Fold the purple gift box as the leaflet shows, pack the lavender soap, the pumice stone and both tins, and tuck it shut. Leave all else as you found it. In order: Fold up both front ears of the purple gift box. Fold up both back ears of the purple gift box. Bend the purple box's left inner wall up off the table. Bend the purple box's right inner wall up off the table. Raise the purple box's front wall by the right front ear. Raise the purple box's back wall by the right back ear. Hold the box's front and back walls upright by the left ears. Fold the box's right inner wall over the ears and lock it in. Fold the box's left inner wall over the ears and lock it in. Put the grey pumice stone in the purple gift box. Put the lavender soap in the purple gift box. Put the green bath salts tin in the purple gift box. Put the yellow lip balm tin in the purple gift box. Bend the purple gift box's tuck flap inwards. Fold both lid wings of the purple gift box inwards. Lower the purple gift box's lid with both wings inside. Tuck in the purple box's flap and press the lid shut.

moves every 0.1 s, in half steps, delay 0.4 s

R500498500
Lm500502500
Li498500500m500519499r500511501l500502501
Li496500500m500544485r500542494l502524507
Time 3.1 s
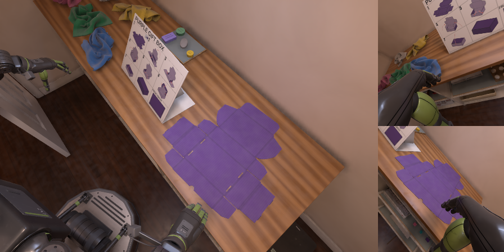C563 R498685257499600499555501583096t515488623i521606624m504606625r487607622l472604602e448632171 L357688402500600500444500417096t515512623i521394624m504394625r487393622l472396602e280676360

Li495500500m502556462r502564467l506554496
Lm502542456r503552448l507562468
Li498500500m502519468r502525456l504539454
Ll502512462
Lm500501494r500500495
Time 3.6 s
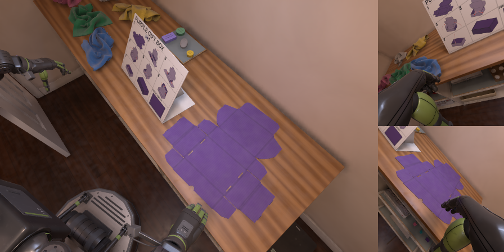C563 R498685257499600500555501583096t515488623i521606624m504606625r487607622l472604602e448632171 L357688402500600500444500417081t515512623i518394624m504438610r488436614l474422609e280676360

Lm500500495r500499495l501499494
Rm500498500 Lr500500498
Ri498500500m500481499r500489501l500498501 Lr500500498l500500499
Ri496500500m500456485r500458494l502476507 Lr500500498
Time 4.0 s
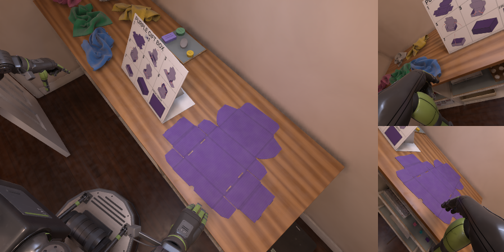C563 R498685257499600500555501583096t515488623i521606624m504606625r487607622l472604602e448632171 L357688402500600500444500417072t515512623i516395624m506457579r490461571l478461563e280676360

Ri495500500m502444462r502436467l506446496 Lr500500498
Rm502458456r503448447l507438468
Ri498500500m502481468r502475456l504461454 Lr500500499
Rl502488462
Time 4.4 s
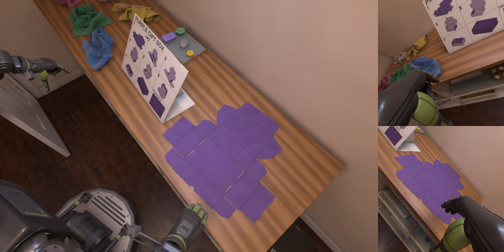C563 R498685257499600500555501583092t515488623i519606624m504585623r487591622l472598605e448632171 L357688402500600500444500417072t515512623i516395624m506457574r490460568l479461560e280676360

Rm500499493
Rm500500495r500501495l501501494
R499500502
R498504506502498501500l500500499
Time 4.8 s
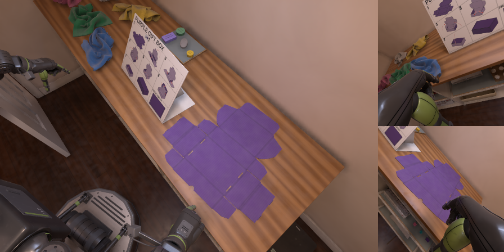C563 R498685257499600500555501583071t515488623i516605624m506544579r490539571l478538565e448632171 L357688402500600500444500417072t515512623i516395624m506457574r490460566l479461560e280676360

R497510512505496503500e514520497
R495516518507492507500e522536495
R493522526511490509500e528546496
R488528537514486511500e535556501
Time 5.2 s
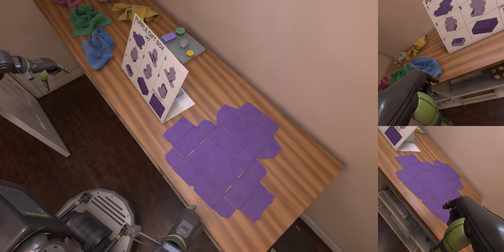C563 R498686258499600500555501584072t515488623i516605624m506544574r490540567l479539560e449632171 L357688402500600500444500417072t515512623i516395624m506457574r490460566l479461560e280676360

R481528549517482511500e542564508
R472530563517478511500e551570520
R464528576517472511500e556572531
R456524588517468511500e561572543 L499500502
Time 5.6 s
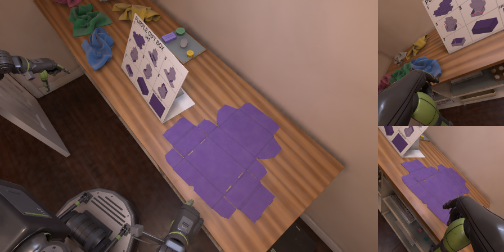C563 R496690262493600506550498587072t515488623i516605624m506544574r490540567l479539560e453639171 L357688402500600500444500417072t515512623i516395624m506457574r490460566l479461560e280676360

R445518598516464508500e562564556
R433510602515460502500e563556568
R424502601514460500500
R418494600512458496500e554534591 Le499500502
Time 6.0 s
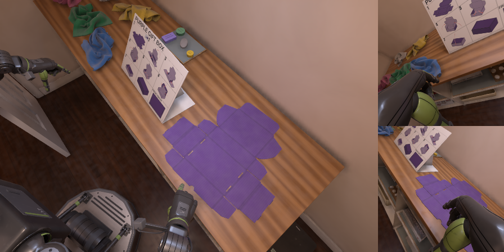C563 R488697280481597518530489595072t515488623i516605624m506544574r490540567l479539560e467657177 L357688402500600500444500417072t515512623i516395624m506457574r490460566l479461560e280676360

R414490592509456494500e548516596 Le502500501
R409486585509456489500e542500602
R409486573507458485500e531490597 Le500502500
R416486563505462484500e521482591
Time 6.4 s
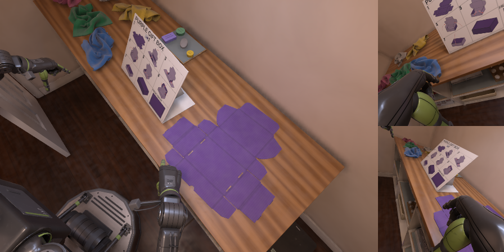C563 R471698302475595520500479598072t515488623i516605624m506544574r490540567l479539560e479668194 L357688402500600500444500417072t515512623i516395624m506457574r490460566l479461560e280676360

R423486551503466483500e513472584
R433488538503470483500e507470571
R444490529502476485500e502470560
R454492521501480487500e500472549
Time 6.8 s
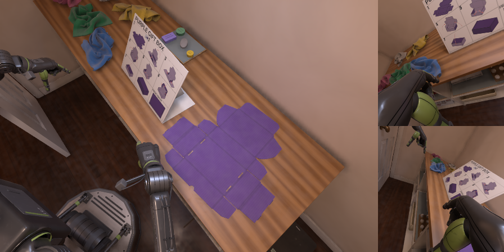C563 R452695319478596517467477592072t515488623i516605624m506544574r490540567l479539560e487666216 L357688403500600500444500417072t515512623i516395624m506457574r490460566l479461560e280676360

R465496514500484488500e499478535
R480496506501490491500e498486522
R490496501e499494509
R497498498e500498500
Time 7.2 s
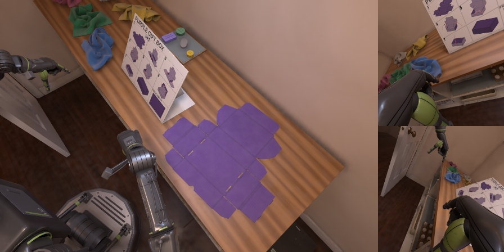C563 R440694326487598514447481583072t515488623i516605624m506544574r490540567l479539560e488659230 L357688403500600500444500417072t515512623i516395624m506457574r490460566l479461560e280676360

hold
hold
hold
hold
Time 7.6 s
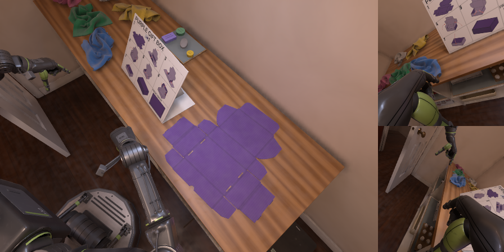C563 R437694327490599514443483580072t515488623i516605624m506544574r490540567l479539560e487657233 L357688403500600500444500417072t515512623i516395624m506457574r490460566l479461560e280677360

hold
R499496497
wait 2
R499498497
hold
Rt500504501i500496501 L501498498500502500500t500496501i500504501
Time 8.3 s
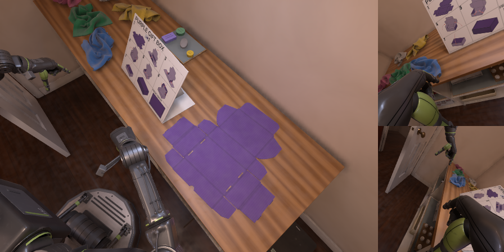C563 R438693327490598514443483580072t515488623i516605624m506544574r490540567l479539560e487657233 L357688403500600500444500417072t515512623i516395624m506457574r490460566l479461560e280677360

Rt500512501i499489501 L506498494501514498500t500488501i499511501
R499498497500498500500t500511501i500488501 L512500489502526497500t500489501i500512501
Rt500512499i500486495 L514502485500532496500t500488499i500514495
Rt500510494i500487488 L514502485500534496500t500490494i500513488
Rt500512487i501487483 L514502485500536496500t500488487i501513483
Rt501512484i501491487 L514500485500536496500t501488484i501509487
Rt500505491i501497494 L516500486500534496500t500495491i501503494
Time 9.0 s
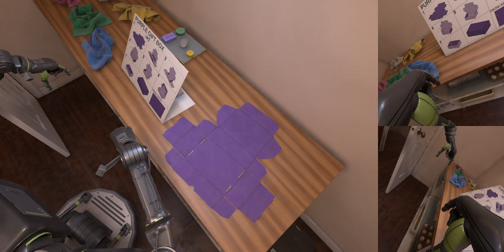C563 R438693327490598514443483580057t515498624i515595625m506544574r490540567l479539560e487657233 L358688402501600500436501423057t515502624i515405625m506457574r490460566l479461560e280677360

Rt499502496i499501500 L516502486500534496500t499498496i499499500
Rt500505498i500497499m500500499r500500499l500500499 L515504488500534496500t500495498i500503499m500500499r500499499l500500499
Rt500502497i500499499m501500500l501500500 L516502486502534494500t500498497i500501499m501500500r500499500l501500500
Rt500504500i501495498m500500499l500500499 L514502485502534494500t500496500i501505498m500500499r500500499l500500499e510504504
